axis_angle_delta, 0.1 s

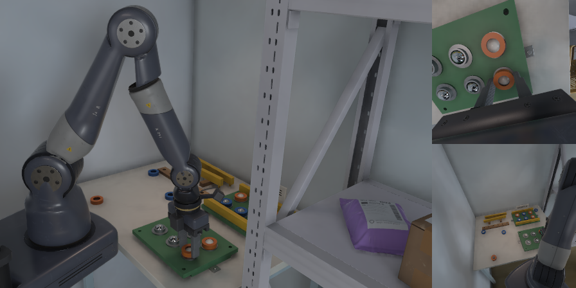R 251 -251 843, 7 -2 -100, -31 -95 0, 40. Base. Camera -501 -753 1481, 81 47 -36, 52 -85 5

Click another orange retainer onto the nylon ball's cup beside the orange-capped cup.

position: 0.1 0.0 -0.4; rotation: 0.32 0.95 0.00 3.7; gripper: 3.0
base: 0.0 0.0 0.0
